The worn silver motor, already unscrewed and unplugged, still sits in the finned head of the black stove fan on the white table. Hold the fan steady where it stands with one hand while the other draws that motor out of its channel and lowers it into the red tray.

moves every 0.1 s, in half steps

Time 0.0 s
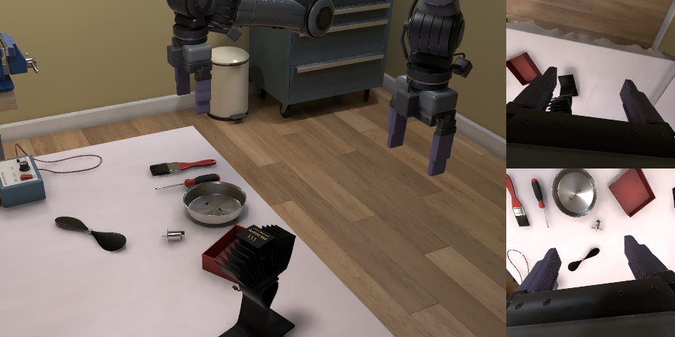C530 R469641555500600500546500411094e530611616 L567632484500600500546500411094e624519466

hold
B504500500
B513499500
B525498500
B538498499
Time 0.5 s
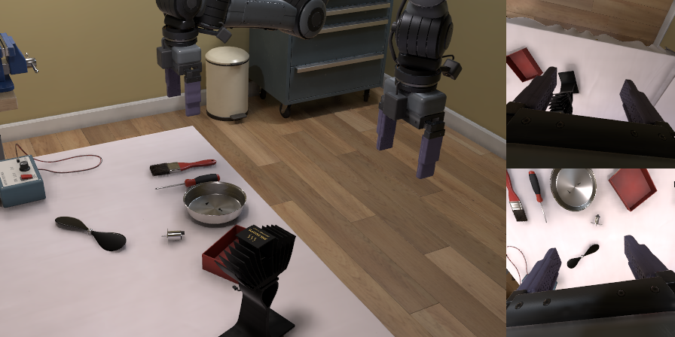C530 R462641552500600500546500411094e525611614 L560632481500600500546500411094e619519463

B548497499
B555497499
B559497499
B561496499
B560496500
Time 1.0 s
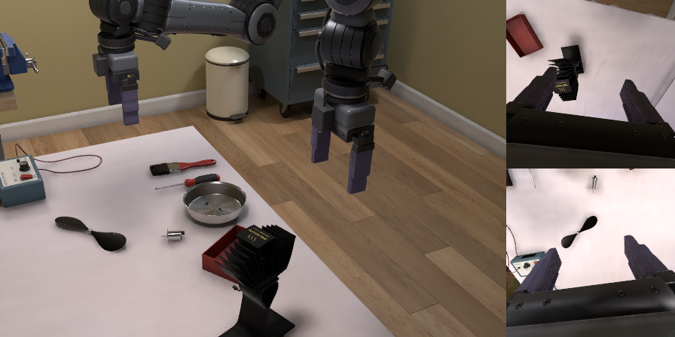C530 R432641539500600500546500411094e497611602 L530632467500600500546500411094e591519451

B557497500
B550497499
B542497499
B531498499
B518499500
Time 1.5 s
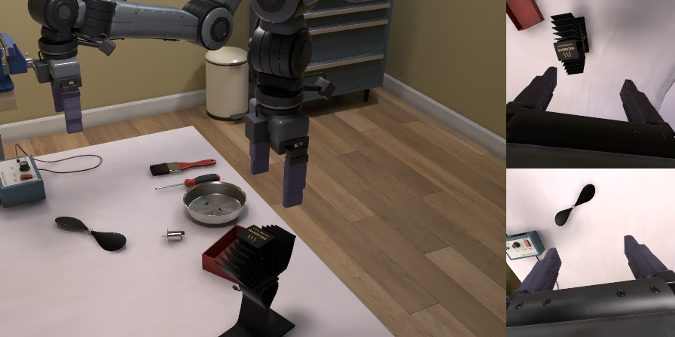C530 R410641529500600500546500411094e473611591 L508632458500600500546500411094e566519440

B506500500
hold
hold
hold
hold
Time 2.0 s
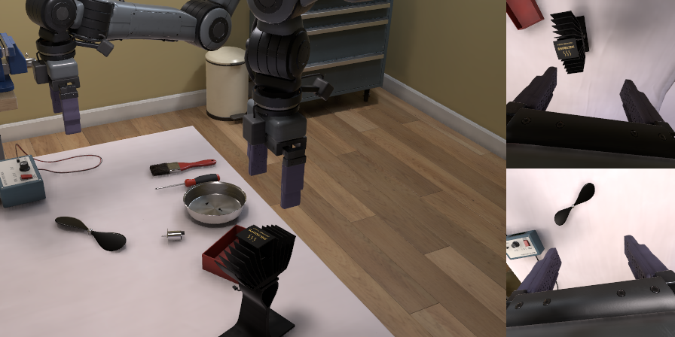C530 R410641529500600500546500411094e472611591 L508632458500600500546500411094e565519440

R504500486494482516460 L500496506500520500486
R511498472489464532460 L499492513499542498500
R515498466486456539460 L500490515498548499500
R515494465484454540500 L498490513498548499500
R519494463486454537460 L498490513499548498500
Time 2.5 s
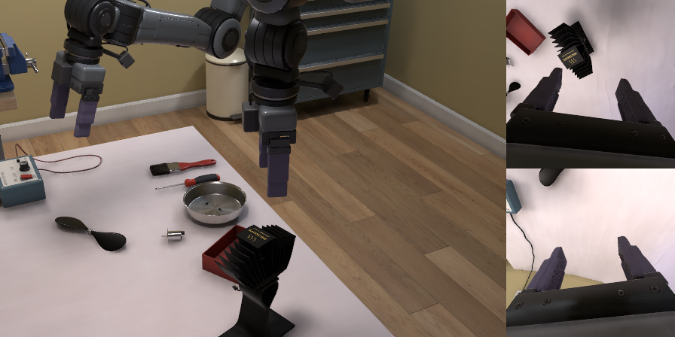C530 R413640522474596486570509429077e477618599 L508630461501600498513498401080e562515441

R521492463488454537460 L498490513499548498500
R522492462488452537460 L498490515499548498500
R524492462488452537462 L498492515499548496500
R528490461487452535500 L498490513499548496500
R530488460489452534500 L498490513499548498500
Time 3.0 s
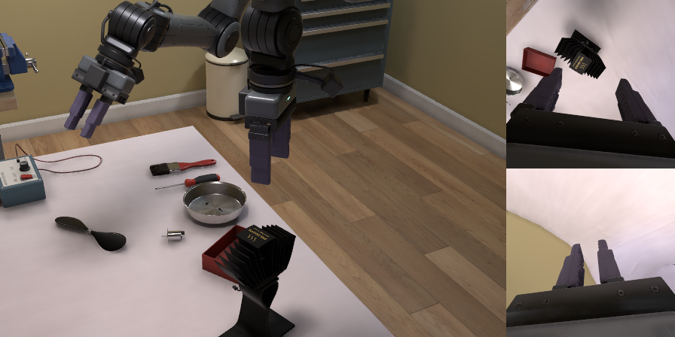C530 R420638512455580459588531464024e477622613 L507627464502600497466498406080e558511443

R535490461489450534500 L500490515499548498500
R535490463487450535500 L500490515501548496500
R537490462487450535500 L498490513501546496500
R541490463489450532500 L498490513501546498500
R546492464489450532500 L498490513501548498500
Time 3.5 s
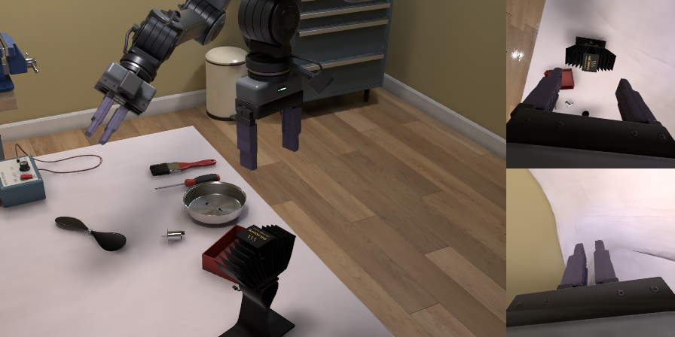C530 R432635500460557428579561505016e468619627 L507624469504600496425500434080e555507446

R548492465486448531500 L498490513499548496500
R549492467486448531500 L498490515499548496500
R553492468486448531500 L498490515501548496500e494502500
R558492469483446528500 L499490513503548495500e502514491
R559494473482446526500 L499492513501548496500e496504499
